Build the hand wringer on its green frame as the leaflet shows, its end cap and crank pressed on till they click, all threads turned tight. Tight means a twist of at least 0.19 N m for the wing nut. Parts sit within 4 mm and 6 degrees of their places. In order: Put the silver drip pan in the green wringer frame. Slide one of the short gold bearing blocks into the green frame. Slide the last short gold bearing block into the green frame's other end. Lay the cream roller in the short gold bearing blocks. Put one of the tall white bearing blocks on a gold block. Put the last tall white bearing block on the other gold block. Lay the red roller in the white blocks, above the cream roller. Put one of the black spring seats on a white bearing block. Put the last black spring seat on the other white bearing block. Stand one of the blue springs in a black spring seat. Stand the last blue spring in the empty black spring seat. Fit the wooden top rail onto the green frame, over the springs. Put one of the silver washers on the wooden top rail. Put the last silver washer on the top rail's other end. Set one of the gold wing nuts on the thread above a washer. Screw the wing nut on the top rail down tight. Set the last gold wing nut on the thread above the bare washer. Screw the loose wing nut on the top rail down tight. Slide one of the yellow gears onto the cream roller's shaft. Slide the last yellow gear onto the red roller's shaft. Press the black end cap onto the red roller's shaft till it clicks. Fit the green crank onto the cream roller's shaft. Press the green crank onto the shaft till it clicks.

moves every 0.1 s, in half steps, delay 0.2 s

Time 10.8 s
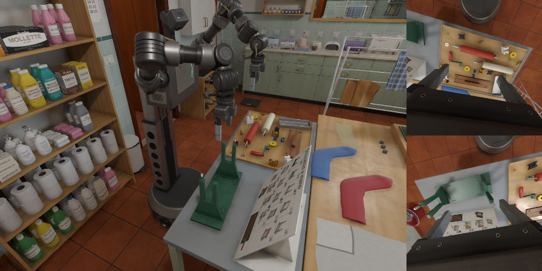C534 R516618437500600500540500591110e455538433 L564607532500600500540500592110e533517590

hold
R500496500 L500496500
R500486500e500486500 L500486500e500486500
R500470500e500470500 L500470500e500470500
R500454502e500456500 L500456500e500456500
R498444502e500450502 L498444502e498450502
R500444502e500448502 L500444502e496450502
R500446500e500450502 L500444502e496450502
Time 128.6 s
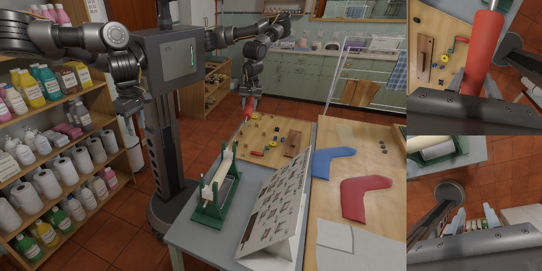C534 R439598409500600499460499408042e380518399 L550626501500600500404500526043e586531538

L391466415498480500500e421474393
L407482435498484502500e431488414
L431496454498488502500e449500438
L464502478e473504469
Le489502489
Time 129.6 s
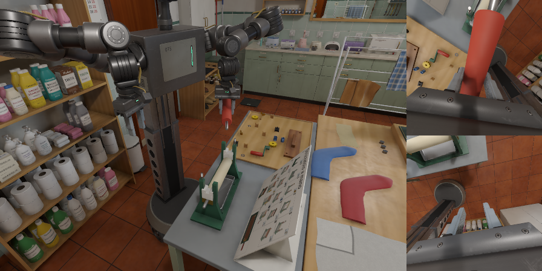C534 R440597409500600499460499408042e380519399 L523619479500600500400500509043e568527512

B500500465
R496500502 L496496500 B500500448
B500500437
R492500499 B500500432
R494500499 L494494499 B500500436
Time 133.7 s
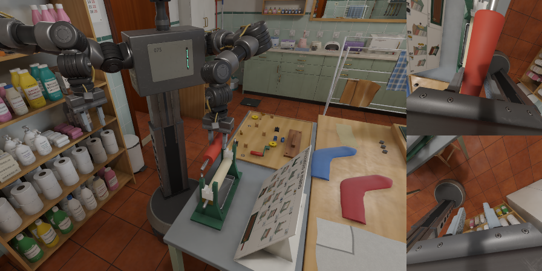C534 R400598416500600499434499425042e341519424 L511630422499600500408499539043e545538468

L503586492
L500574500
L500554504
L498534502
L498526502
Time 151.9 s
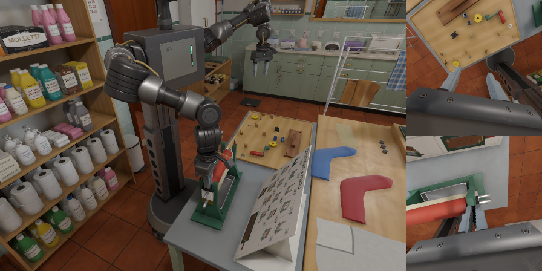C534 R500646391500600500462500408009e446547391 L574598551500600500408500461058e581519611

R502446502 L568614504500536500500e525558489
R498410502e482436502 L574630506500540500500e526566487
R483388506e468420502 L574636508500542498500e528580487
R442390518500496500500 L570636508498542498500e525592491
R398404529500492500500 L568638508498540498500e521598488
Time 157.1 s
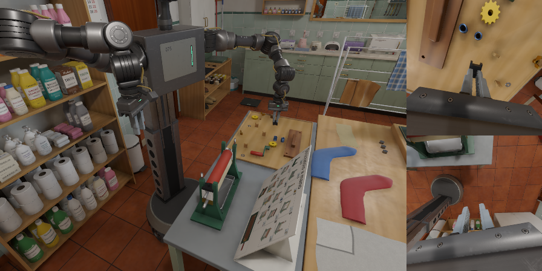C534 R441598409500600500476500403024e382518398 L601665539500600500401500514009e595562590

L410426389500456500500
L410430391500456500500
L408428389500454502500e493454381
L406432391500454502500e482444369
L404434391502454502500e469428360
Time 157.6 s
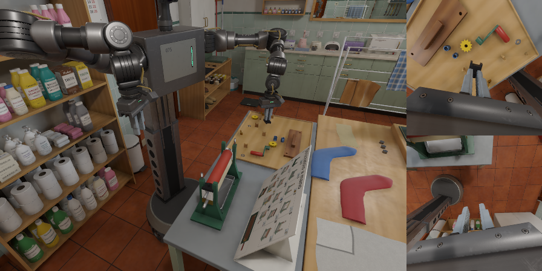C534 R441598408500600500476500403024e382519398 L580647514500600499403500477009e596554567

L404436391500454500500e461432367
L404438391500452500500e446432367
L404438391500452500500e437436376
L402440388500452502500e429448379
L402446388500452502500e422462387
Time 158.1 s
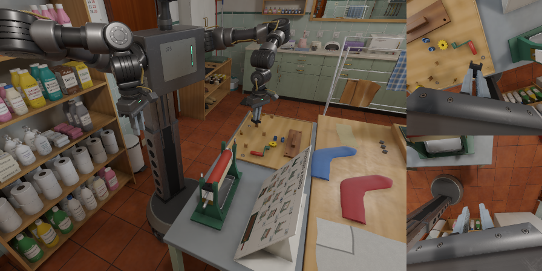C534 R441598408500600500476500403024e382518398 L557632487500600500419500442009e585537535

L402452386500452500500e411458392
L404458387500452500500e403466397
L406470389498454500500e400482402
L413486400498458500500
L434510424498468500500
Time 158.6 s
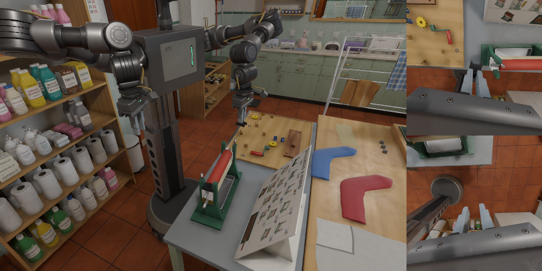C534 R441598408500600500476500403024e382518398 L534621460500600501447500415009e564529508

L459528453500480500500
L484526480500490500500
hold
hold
L500500502
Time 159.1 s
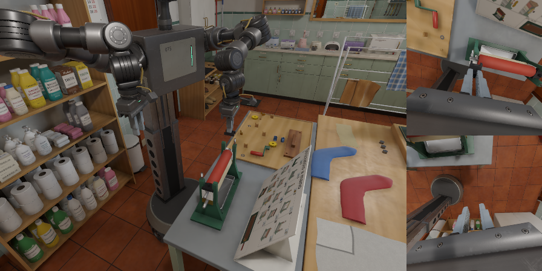C534 R441598408500600500476500403024e382518398 L524624449500600501462501407009e553534498

hold
hold
hold
hold
hold
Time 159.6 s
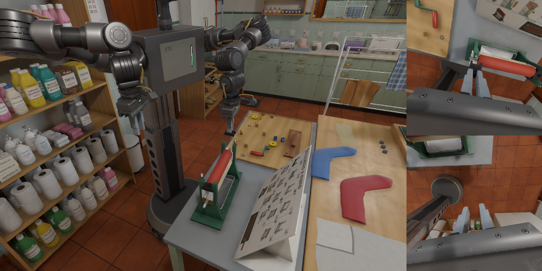C534 R441598408500600500476500403024e382518398 L524624449500600500462500408009e553534498

hold
hold
hold
hold
hold
hold
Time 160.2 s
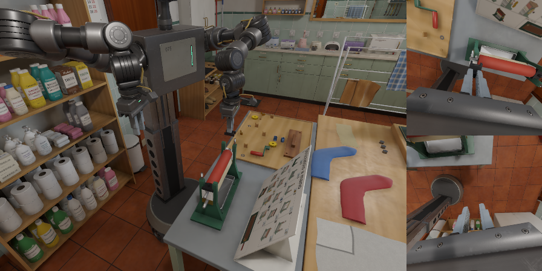C534 R441598408500600500476500403024e382518398 L524624449500600500462500408009e553534498

hold
L500526500498500500500
L500550500
L500562500
L500552500
L500540500
L498532500
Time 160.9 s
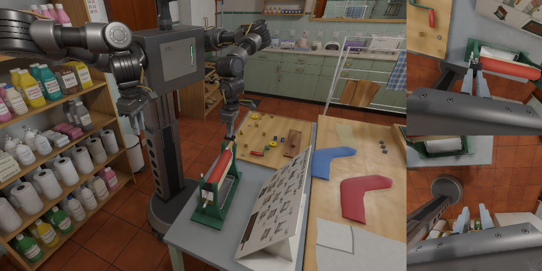C534 R441598408500600500476500403024e382518398 L524633449500600500462500407009e553541497

L500536500
L502548500
L502548500
L502534498
L502518500
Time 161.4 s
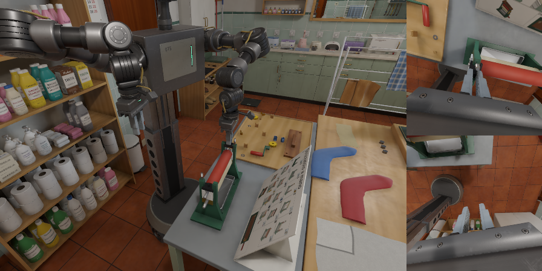C534 R441598408500600500476500403024e382518398 L524643449500600500462500408009e553548496

L502508500498500500500
hold
L502502500
hold
L502502500500500500515
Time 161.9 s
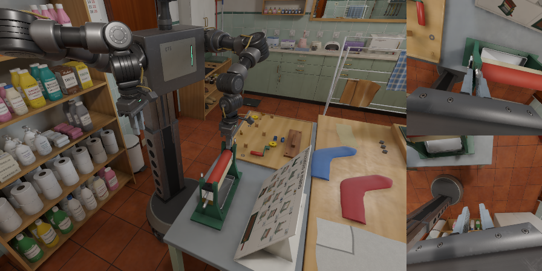C534 R441598408500600500476500403024e382518398 L524646449500600499462499408009e553550496

hold
hold
hold
L500488500
L500466500
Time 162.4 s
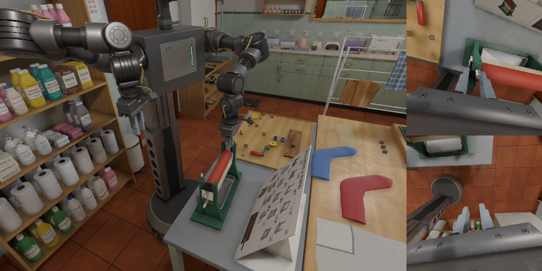C534 R441598408500600500476500403024e382518398 L524646449500600499462499408024e553550496

L500434500
L500406502e503428512
L520406520500486500514
L554430554500460500500
L587468584502438502500e586464580
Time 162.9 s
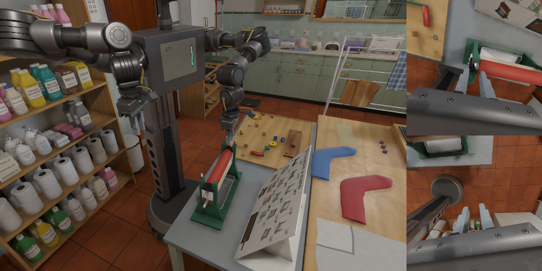C534 R441598408500600500476500403024e382518398 L524633449500600499462499407024e555538498

L606494600502426502500e594476595
L609512603502422502500
L605520604500422502500
L601526602500422500500
L600530600502424500500
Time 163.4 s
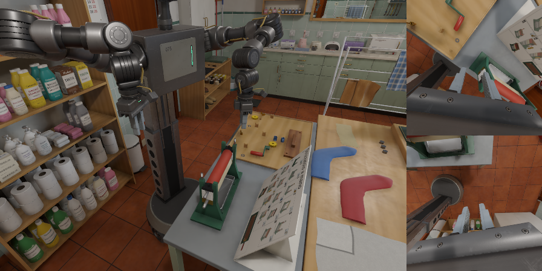C534 R442598408500600500476500403024e382518398 L545628469500600499516499401038e577535521

L602536600502424500500e562528612
L604540598502424502500e554528615
L602546598500426500500e544530612
L600552598500426500500
L596558593500430500500
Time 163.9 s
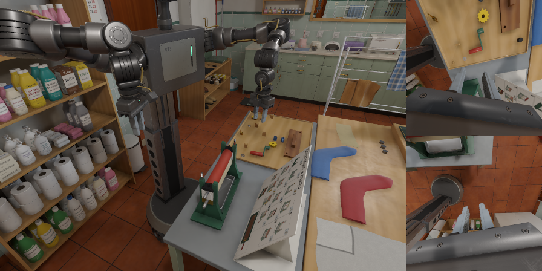C534 R441598408500600500476500403024e382518398 L570636493499600499571500430038e591543548

L592566591502430500500
L589576586502434500500
L584586580500438500500
L573596569500448500500
L556602555500458500500
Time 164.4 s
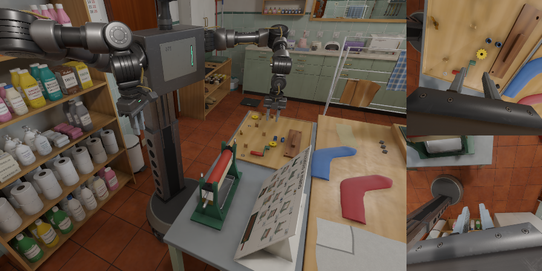C534 R441598408500600500476500403024e382518398 L592652515499600500598501481038e596555570

L536592534500472498500
L518576518
L508548505498494498500
L500522500
hold
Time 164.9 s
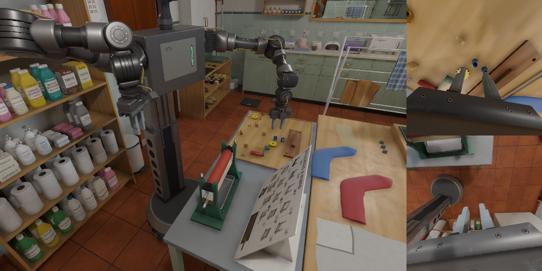C534 R441598408500600500476500403024e382518398 L603673525499600500600501507038e595568574

hold
L500500500
hold
hold
hold
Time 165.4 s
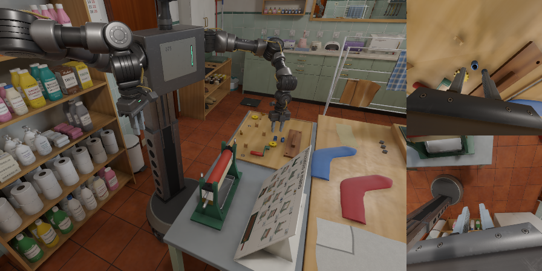C534 R441598408500600500476500403024e382518398 L603675525500600499600500508038e595569574

hold
L500522500502502500496
L502544500
L502558500
L502550498502500500496
L500540500
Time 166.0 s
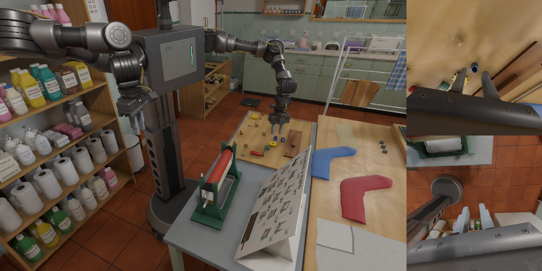C534 R441598408500600500476500403024e382518398 L603682525500600500600500507034e594573572

L498528500
L498514500
L500506500
hold
L500500500500500500496
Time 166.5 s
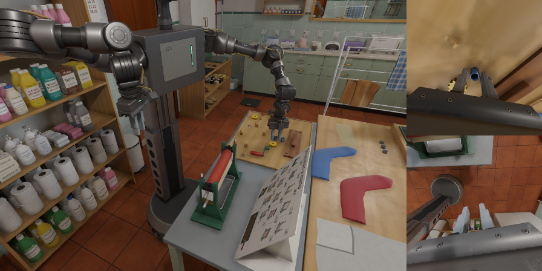C534 R441598408500600500476500403024e382518398 L603688525500600501600500507030e593577569

hold
hold
L500500500500500498496
hold
L500500500500500500496
hold
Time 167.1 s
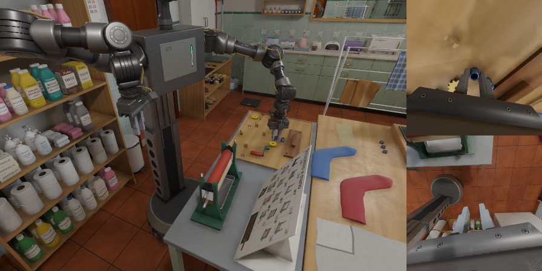C534 R441598408500600500476500403024e382518398 L603688525500600501600500507022e593577569

hold
hold
L500500502500500500496
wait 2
L500500500
hold
L500484500e504484502
L500456500e509466509
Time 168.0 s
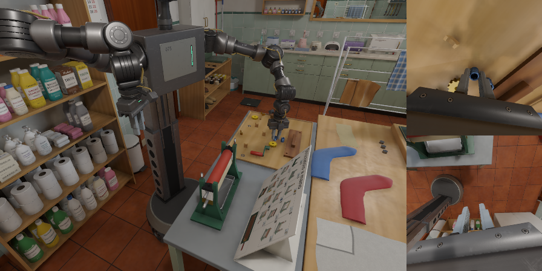C534 R441598408500600500476500403024e382518398 L603688525500600501600500507021e593577569

L491426489500508500500e511448511
L469406470500522500500e510440501
L445400448500538500500e507436477
L427402431500552500500
L417408418502562502500
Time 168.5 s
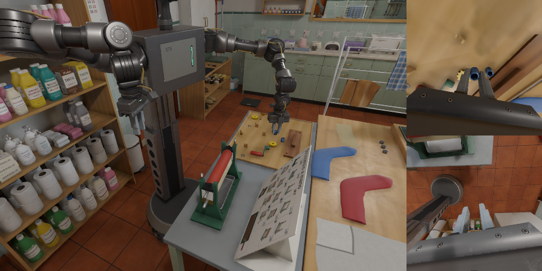C534 R441598409500600500476500403024e382518398 L598671520501600500600499495021e595566570

L411412414502566502500
L411418414502566502500
L409420413500566500500e480444409
L407422413500568500500e469442398
L405424411500570500500e463440399
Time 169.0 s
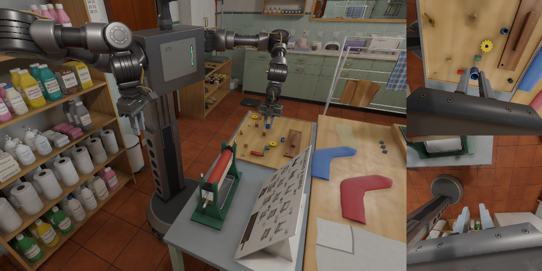C534 R441598408500600500476500403024e382518398 L578650500500600500583500445021e593553551

L404426407500570502500e453444396
L402432409500572502500e445450397
L402434407500572500500e437448398
L402438407500572500500e427450399
L400442404500572500500e418454402
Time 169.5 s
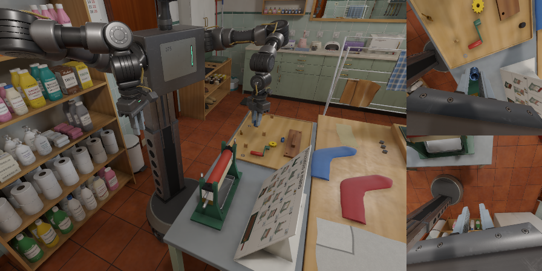C534 R441598408500600500476500403024e382518398 L555633478500600500539500408021e582540527

L398446404500574502500e412458408
L400460406500574502500e405468411
L404476409500570502500e403478417
L422500427498558500500
L447522450498540500500
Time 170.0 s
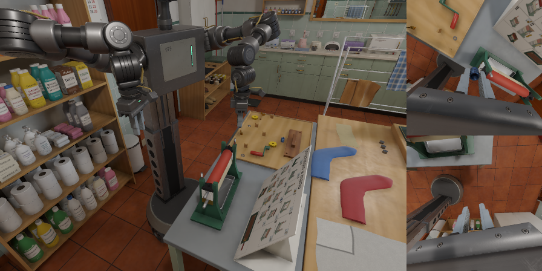C534 R441598408500600500476500403024e382518398 L531622456500600501479501402021e560531504

L477530475498520500500
L493520491
hold
L502500502500500500500
hold
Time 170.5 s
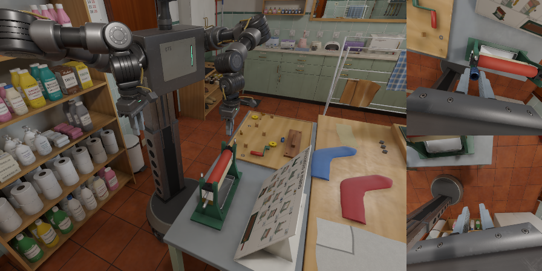C534 R441598408500600500476500403024e382518398 L524626449500600500461500408021e552533498

hold
hold
hold
hold
hold
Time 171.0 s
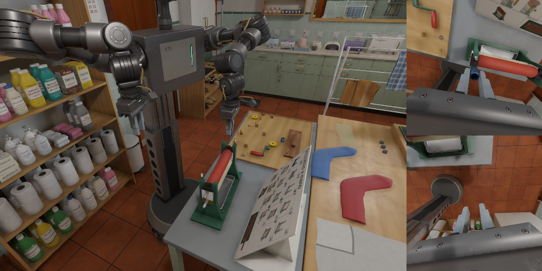C534 R441598408500600500476500403024e382518398 L524626449500600501461501408021e552533498

hold
hold
hold
hold
hold
L500528502
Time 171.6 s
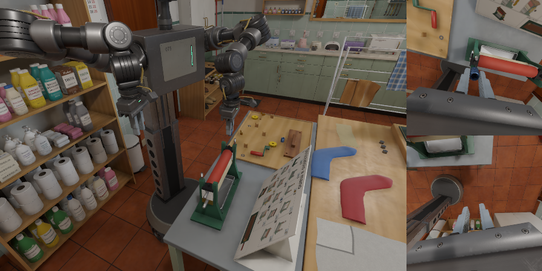C534 R441598408500600500476500403024e382518398 L524626449500600501461501408021e552533498

L500556502498498500500
L498572502
L500562498
L500546500
L502534500
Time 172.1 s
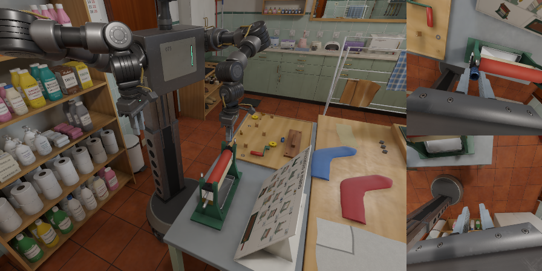C534 R441598408500600500476500403024e382518398 L523637449500600500462500408021e553541496

L500526502
L500524502
L500516500
hold
L500502500
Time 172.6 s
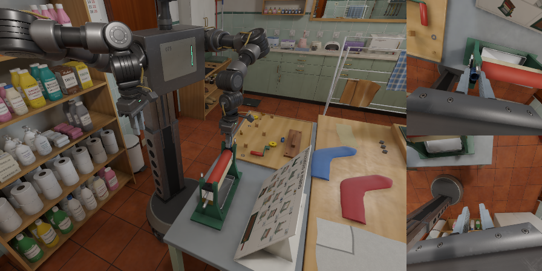C534 R441598408500600500476500403024e382518398 L524644449500600500462500407021e552546495

hold
hold
L500502500500500500514
hold
hold
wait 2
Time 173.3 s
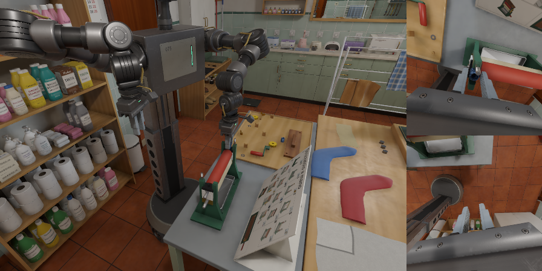C534 R441598408500600500476500403024e382518398 L524645449500600500462500407035e552547495

hold
L500486502
L500464502
L504434502500500500503
L506410505e504428517
L529414525e528430535
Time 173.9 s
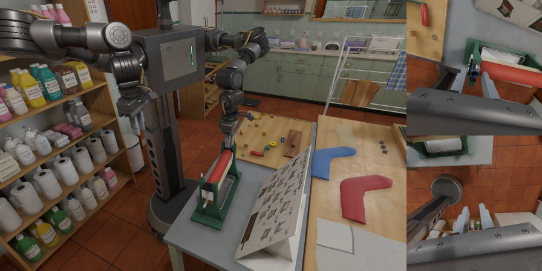C534 R441598408500600500476500403024e382518398 L524639449500600499462500408035e553542496

L566442556500502500500e562446561
L604478582
L618502594502502502500
L622514596502502502500
L614520593
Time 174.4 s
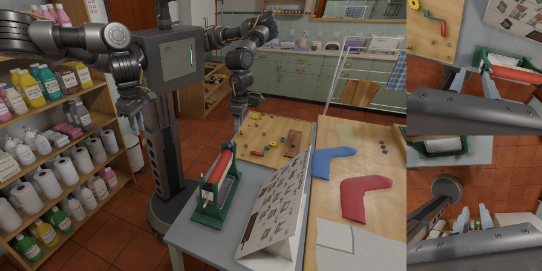C534 R441598408500600500476500403024e382518398 L540627462500600499461499408038e568532511

L614524593500502498500
L611528591e563512600
L611534591500502500500e554514597
L613540591500502500500
L613546591500502500500
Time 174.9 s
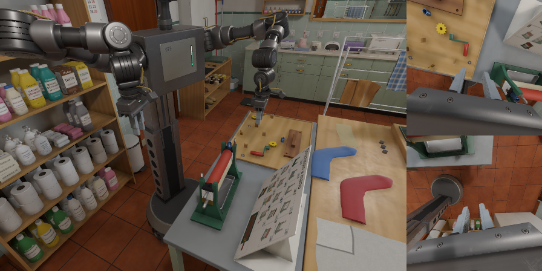C534 R441598408500600500475500403024e382518398 L567633484500600499460499409038e585534536

L611552589
L607558586500502500500
L602562582e525554581
L600574580
L594584575500502498500e514572558
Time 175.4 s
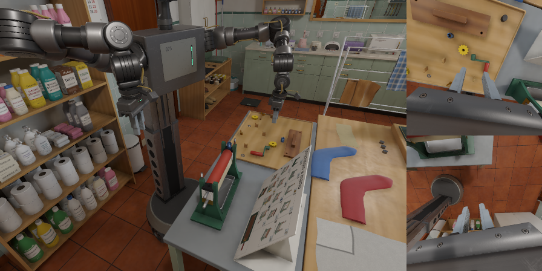C534 R441598408500600500476500403024e382518398 L594646505499600499458499409038e594544558

Re500500500 L579594563e508576539
L563602551e504576519
L543596533
L522576517
L508550505
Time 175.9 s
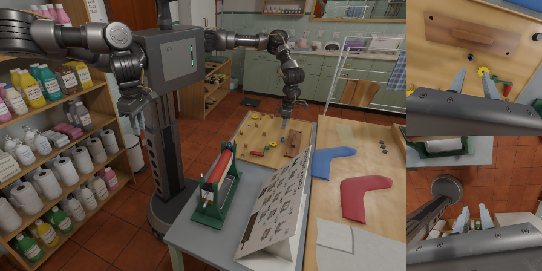C534 R442598408500600500476500403024e382518398 L612668520500600500457499410038e596560566

hold
L500506498
hold
hold
hold
hold
